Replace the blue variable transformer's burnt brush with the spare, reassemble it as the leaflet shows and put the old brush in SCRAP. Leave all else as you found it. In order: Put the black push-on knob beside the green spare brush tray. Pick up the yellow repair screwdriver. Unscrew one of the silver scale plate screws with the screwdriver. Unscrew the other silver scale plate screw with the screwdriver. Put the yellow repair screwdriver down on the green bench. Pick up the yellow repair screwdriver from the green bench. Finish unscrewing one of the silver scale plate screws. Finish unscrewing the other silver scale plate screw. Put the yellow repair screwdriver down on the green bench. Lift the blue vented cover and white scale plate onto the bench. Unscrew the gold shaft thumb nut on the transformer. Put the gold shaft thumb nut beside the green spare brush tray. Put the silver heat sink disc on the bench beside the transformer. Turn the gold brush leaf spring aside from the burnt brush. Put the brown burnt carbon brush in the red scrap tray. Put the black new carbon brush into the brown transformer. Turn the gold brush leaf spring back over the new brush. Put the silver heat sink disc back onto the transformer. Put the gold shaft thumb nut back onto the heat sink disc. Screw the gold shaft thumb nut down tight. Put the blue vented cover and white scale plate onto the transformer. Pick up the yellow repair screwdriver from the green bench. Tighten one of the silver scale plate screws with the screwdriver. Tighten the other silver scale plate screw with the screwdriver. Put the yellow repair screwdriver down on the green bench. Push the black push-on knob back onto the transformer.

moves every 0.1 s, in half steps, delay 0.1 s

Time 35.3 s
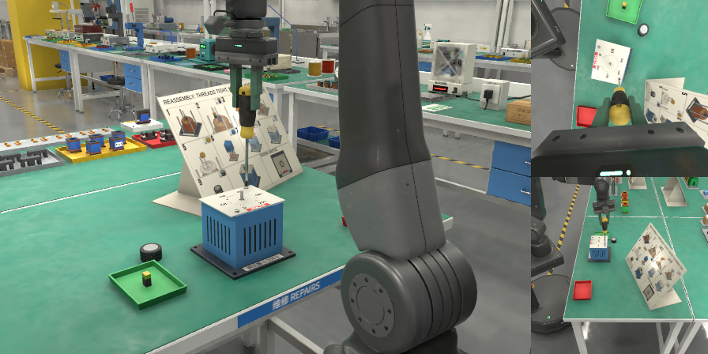C519 R491548491499600500410499543031e527476406

R500504498500410498500
R500504498500438500500
R502504498500468500500
R500504498
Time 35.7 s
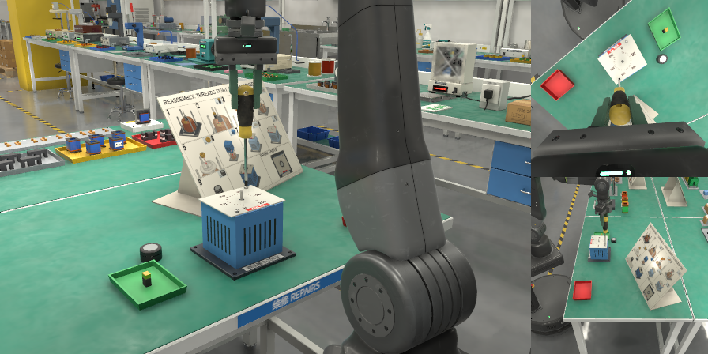C519 R491548491499600500402499478031e527476407

hold
hold
R500496498500504498500
R500490500500516500500
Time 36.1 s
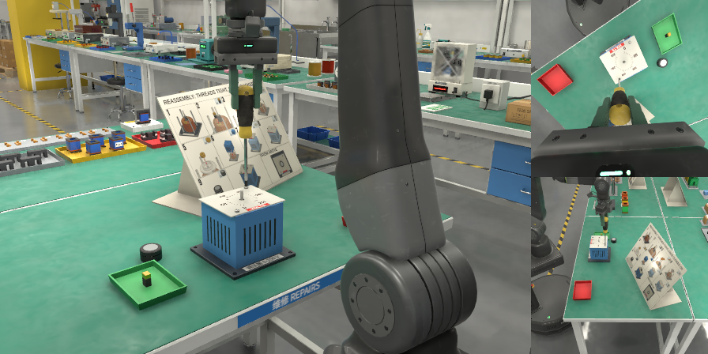C519 R491548491500600500403499474031e527476406

R502486498500554500500
R502488498500592500500
R501492496500610500500
R501496496500614500500
